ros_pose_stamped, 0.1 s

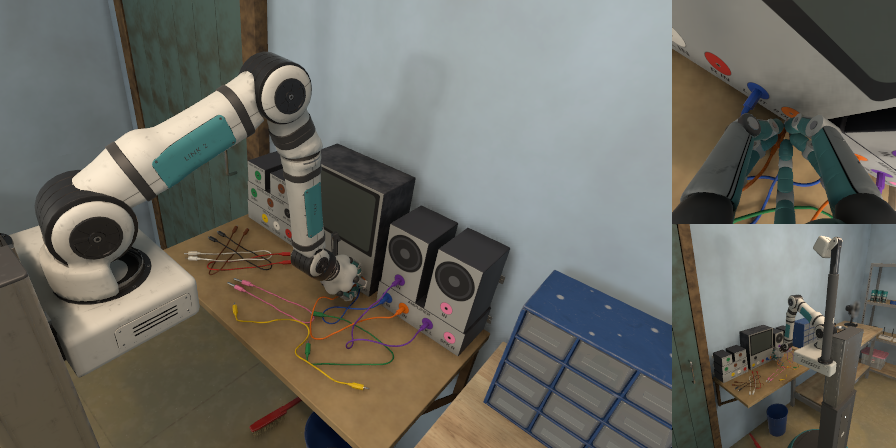R 638 -69 58, 70 0 -72, -22 -95 -22, 15, tips 0 -15 146, 15 -5 147, 9 13 147, -7 14 147, -14 -7 147. Base. Camera -96 -623 853, 63 55 -55, 69 -72 7
pose: {position: {x: 0.6385, y: -0.0690, z: 0.0576}, orientation: {x: -0.915, y: 0.145, z: -0.371, w: 0.060}}
gripper: {position: 0.0149}
thumb: {thumb_x: 0.0000, thumb_y: -0.0151, thumb_z: 0.1462}
index: {index_x: 0.0149, index_y: -0.0047, index_z: 0.1470}
middle: {middle_x: 0.0094, middle_y: 0.0126, middle_z: 0.1469}
ring: {ring_x: -0.0071, ring_y: 0.0138, ring_z: 0.1465}
little: {little_x: -0.0142, little_y: -0.0068, little_z: 0.1465}
base: {forward: 0.0000, left: 0.0000, turn_left: 0.000}

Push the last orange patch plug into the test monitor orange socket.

pose: {position: {x: 0.6388, y: -0.0687, z: 0.0580}, orientation: {x: -0.915, y: 0.148, z: -0.371, w: 0.059}}
gripper: {position: 0.0006}
thumb: {thumb_x: 0.0000, thumb_y: -0.0160, thumb_z: 0.1472}
index: {index_x: 0.0148, index_y: -0.0046, index_z: 0.1470}
middle: {middle_x: 0.0090, middle_y: 0.0122, middle_z: 0.1469}
ring: {ring_x: -0.0079, ring_y: -0.0016, ring_z: 0.1397}
little: {little_x: -0.0059, little_y: 0.0068, little_z: 0.1396}
base: {forward: 0.0001, left: 0.0000, turn_left: 0.000}
